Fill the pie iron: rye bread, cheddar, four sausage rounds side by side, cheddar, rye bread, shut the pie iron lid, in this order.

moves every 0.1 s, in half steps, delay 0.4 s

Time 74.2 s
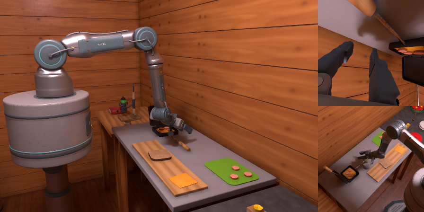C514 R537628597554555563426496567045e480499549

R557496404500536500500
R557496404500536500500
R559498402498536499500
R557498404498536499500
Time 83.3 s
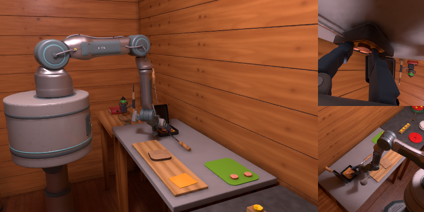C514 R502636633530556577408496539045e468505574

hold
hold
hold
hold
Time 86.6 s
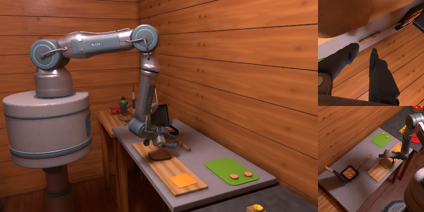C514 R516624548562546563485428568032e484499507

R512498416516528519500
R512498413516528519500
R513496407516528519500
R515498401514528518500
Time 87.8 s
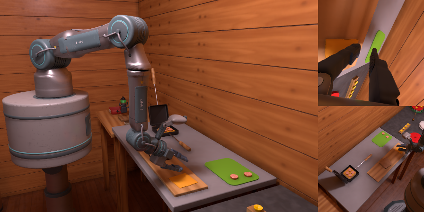C514 R526626489572556541548417529028e470496468

hold
hold
hold
hold
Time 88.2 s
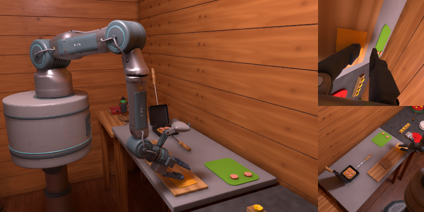C514 R526630485572557540550418527028e469499466

hold
R497496505
hold
hold
R498498503
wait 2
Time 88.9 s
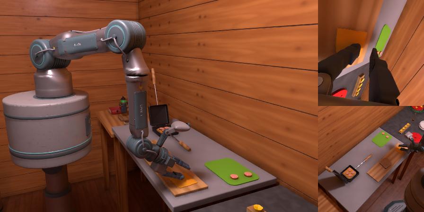C514 R526630485572557540550418527028e469499466

R498508499
R497522498
R497522498497500501500
R496510500
R490502496500502500500
R481502493500504500500
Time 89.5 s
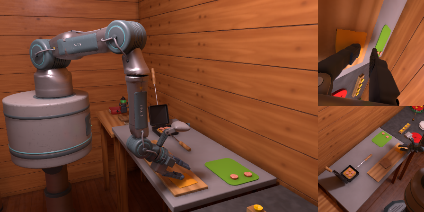C514 R526631485572557540550418527028e470502466

R471502489500506500500
R466502486500508500500
R463502484500508500500
R462502486499508502500
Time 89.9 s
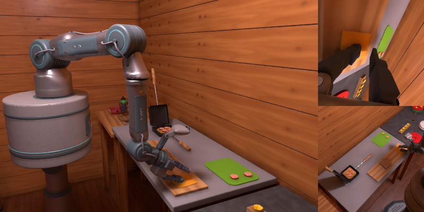C514 R526633484572557539550418527026e469502465

R465502488499508502500
R470502491499508502500
R480502495
hold
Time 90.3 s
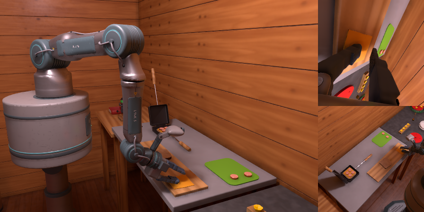C514 R520633481575556535551417525025e467502461

hold
R497496498497512512500
R493492493493522522500
R471496489488518530500
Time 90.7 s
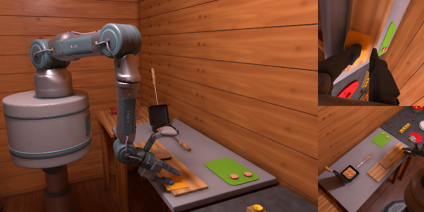C514 R516633479576557532552418523025e465502459

R450506485488510535500
R452522487490504531500
R470532491490500527500
R489530498494500517500
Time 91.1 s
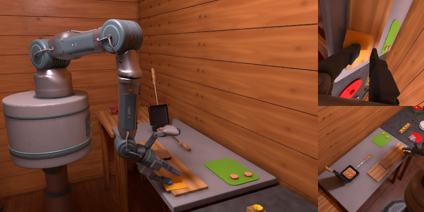C514 R515633478572565523562424520028e467494464

R502518504
R508508505
R511500505499500502500
R510502504497500508500
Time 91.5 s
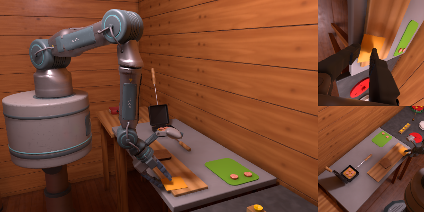C514 R507638475557581516577441523028e468492467

R502506504495500516500
R501504503495500511500
hold
R499502502500500500472
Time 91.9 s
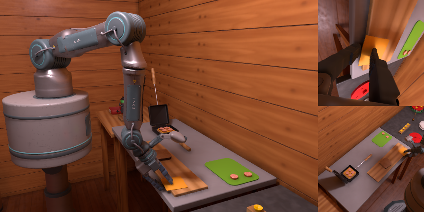C514 R509641476554583515579444523028e470492470

hold
hold
hold
hold
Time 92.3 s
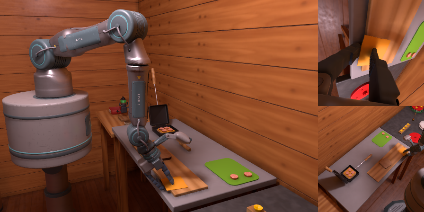C514 R509641476549586513583449524028e471491472

hold
R501492503502500497500
R505472503504500486500
R507456504508500476500
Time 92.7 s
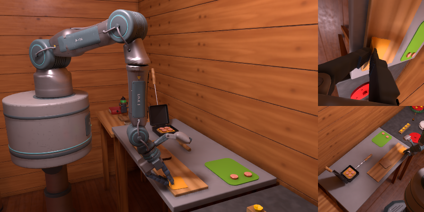C514 R509641476549586514583449524001e471491472

R507450504509500470500
R508450505509500466500
R511452505511500464500
R510448506510498469500
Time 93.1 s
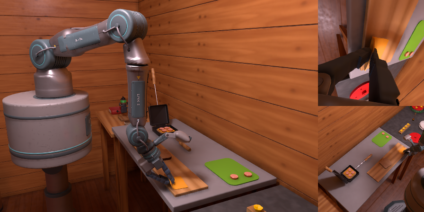C514 R511638477554583515579444523001e469489470

R513442506508498472500
R510450506504500482500
R502474504503500492500
hold
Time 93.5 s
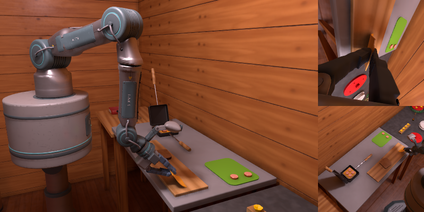C514 R513628477572566520564425518001e466490464

R498498499501500498500
hold
hold
R498498503
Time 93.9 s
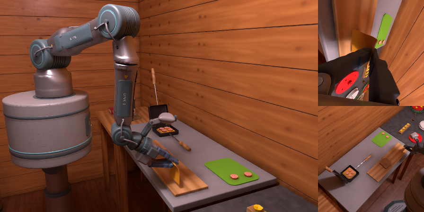C514 R515620478579558522555418516001e464488463

hold
hold
hold
hold
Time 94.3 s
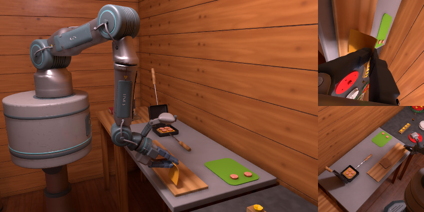C514 R515620478579557523555418516001e464488463

hold
hold
hold
hold
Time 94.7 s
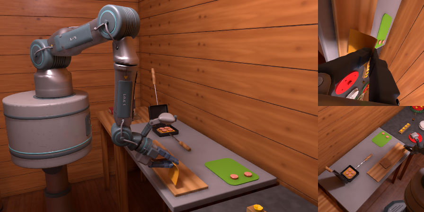C514 R515620478579557523555418516001e464488463

hold
hold
hold
R498496534
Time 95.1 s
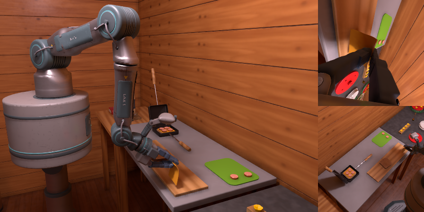C514 R515620478579557523555418516001e464488463

R499496570
R501496597
R501496609500498500500
R500494613
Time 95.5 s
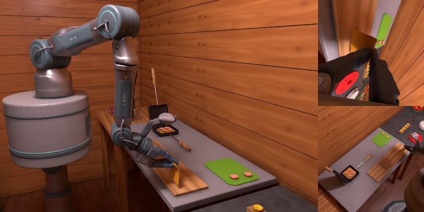C514 R515620478579557523555418516001e466488465

R500494613499498497500
R500494613499498497500
R500496613501496498500
R500496613
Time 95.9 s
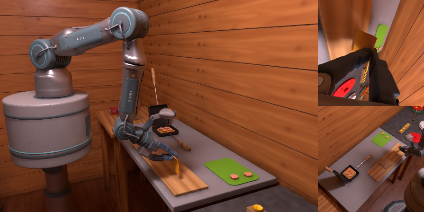C514 R515620499578558523555418516001e475488483

R500496613500498500500
R502494614498496499500
R502494614
R500494613501496498500
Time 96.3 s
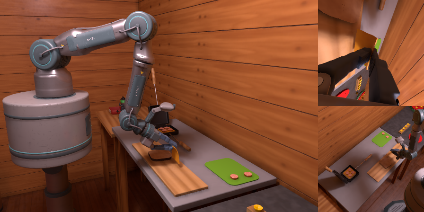C514 R516619524578557525554418517001e482489509

R500494613
R501496612501496498500
R501496612
R501496612
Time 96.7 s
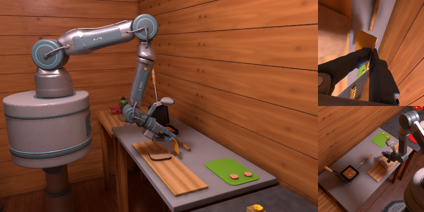C514 R517619548578557526554418519001e480488537

R501494612500496500500
R501494612
R502494610501496498500
R501494612
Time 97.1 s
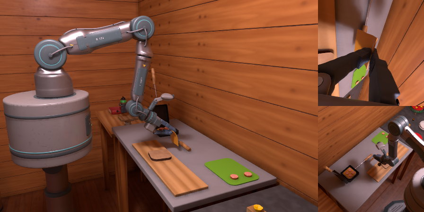C514 R518618573578556528553417519001e472487561

R501494609
R502494610500496500500
R502496610
R502496607501498498500
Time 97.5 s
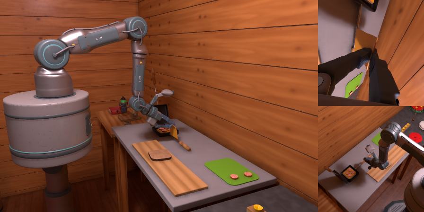C514 R519618598577556530553417521001e462487577

R500498602501498498500
R499500584
R498504560500498500500
R492518528494498506500
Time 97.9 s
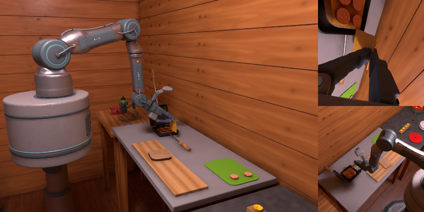C514 R520618622576557531552418521001e453489589

R487530502488500511500
R477530488485500517500
R467526484486500519500
R465524485487500520500
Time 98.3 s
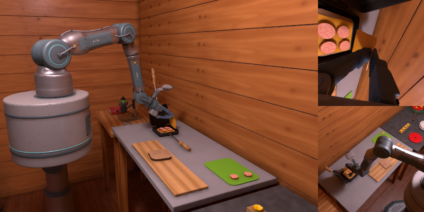C514 R520619639576557531552418523001e448493594

R466526483489502521500
R470526484492502521500
R472524485493502522500
R475520487495500520500
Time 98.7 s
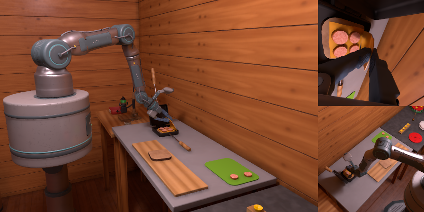C514 R515626637568569524562428530001e447493595

R479516489496500521500
R480514490498500522500
R483510489500500519500
R491504492500500512500
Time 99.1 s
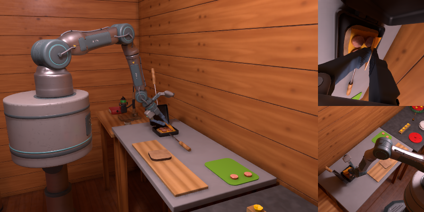C514 R508632635556581519573441534001e448492594

R496500495
hold
hold
hold
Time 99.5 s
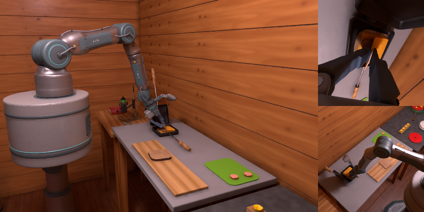C514 R505636633544588518581452534001e450492593

hold
hold
R497498493
R496498491
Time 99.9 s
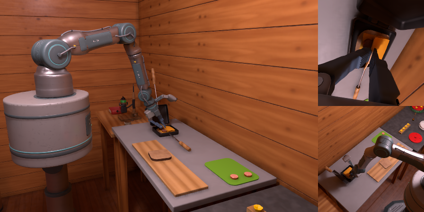C514 R505636633544588518581453535001e450492593

hold
R499496494
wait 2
R498496496502500501527
hold
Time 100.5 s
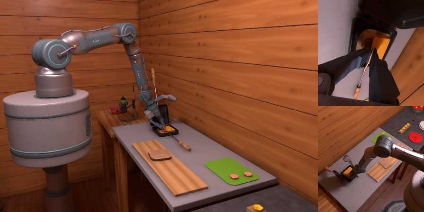C514 R505636632544588518581453535001e450492592

R498498496
hold
R498496496
R494480494
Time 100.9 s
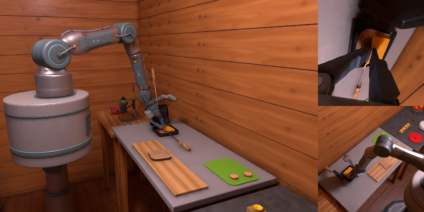C514 R505636632543588518582453534023e450492592

R491464492
R491460476501500498500
R495466452500502496500
R498474421501502494500
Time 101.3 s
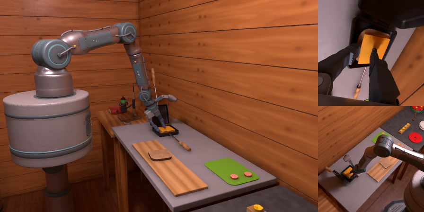C514 R505635632543588518582453534028e450490592

R497480399504504490500
R494484388504504486500
R494486388505504484500
R494490388506506483500
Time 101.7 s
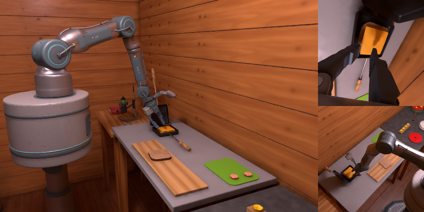C514 R504628623546587518580451533028e451482588

R496490389505506480503
R497488387505506480500
R497488387505506480500
R497490387505506480500
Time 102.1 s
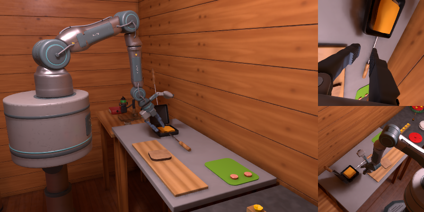C514 R503625599556580520575441528028e457479579

R497490387505506480500
R496492385506506483500
R495496386505506484500
R497502392504506486500
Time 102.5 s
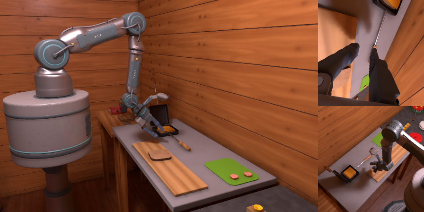C514 R502623576568570522567429522031e467483567

R496510401503504488500
R496518427
R498524454
R498516480
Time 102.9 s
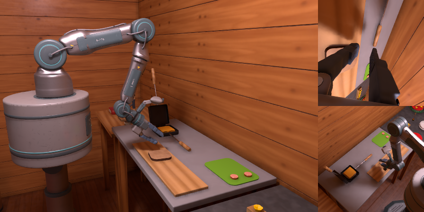C514 R501622552576561521559421517031e479493546

hold
R497500501501502498500
hold
R497498501500500500500
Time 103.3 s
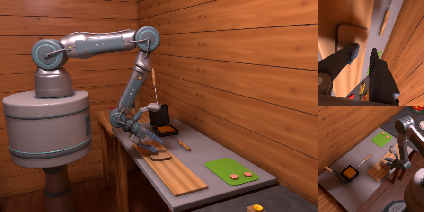C514 R501626541578558521556419516031e484501531

hold
hold
hold
hold
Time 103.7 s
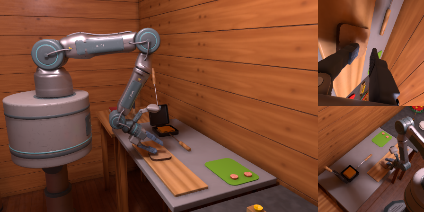C514 R501627541579558521556418515031e484502532

hold
R498498503
hold
R499498502
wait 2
R499510502
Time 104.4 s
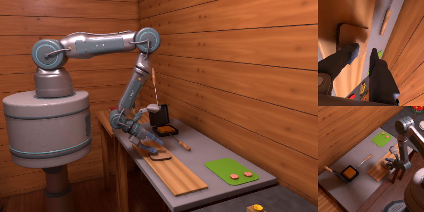C514 R501627541579558521556419515031e484501532

R499520502
R499518502
R497506501
R488500497500498500500
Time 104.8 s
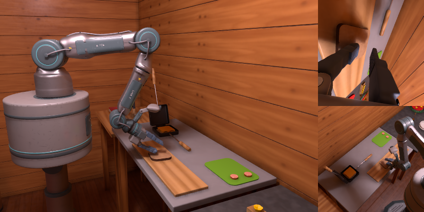C514 R501628541579558521556419515031e484502532

R478498493500494500500
R470498491500490500500
R469498490500490500500
R467498489500490500500
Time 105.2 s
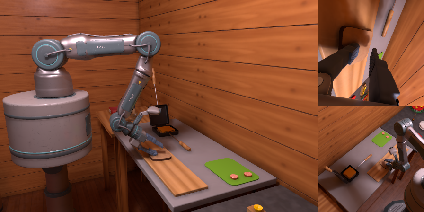C514 R500630541579558522556419516031e484505532

R466498491500488500500
R470498491500490500500
R476498492500492500500
R486498496
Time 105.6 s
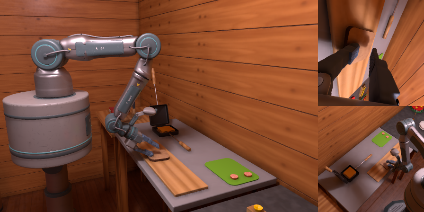C514 R494630539577558527555419520031e485508524

R494498499
hold
hold
R497490501
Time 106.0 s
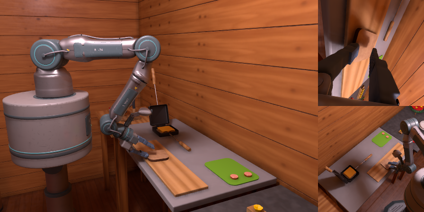C514 R489630538575558531554419523031e485510517

R503484502
R530490509500512500500
R553502517500522500500
R540510515500516500500
R513512506
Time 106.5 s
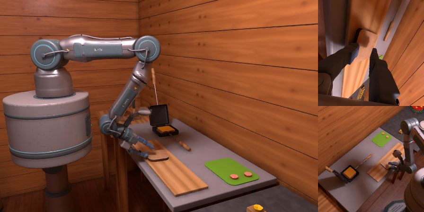C514 R489629538575558531554419523031e485508517

R490508494500498500500
R479502492500494500500
R472500492500490500500
R469498493500488500500
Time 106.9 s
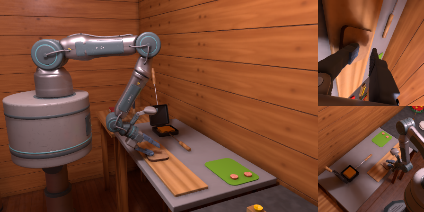C514 R497630540578558524556419517031e485507528

R472498492501490498500
R476498492501492498500
R485498498500494500500
R493498500
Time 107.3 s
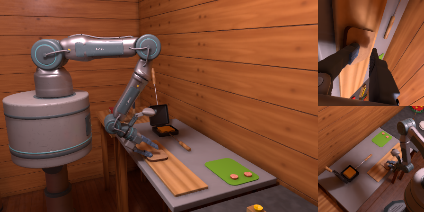C514 R493631539576558528555419520031e485509521

hold
hold
R492498497
R488498497
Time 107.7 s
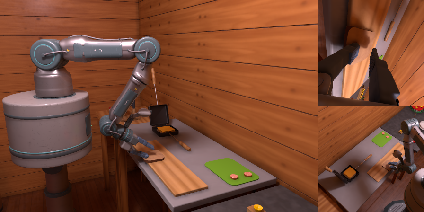C514 R489631538575558532553419523031e485511516

hold
R496498500499500502500
R500492500496502510500
R497486498491504518500
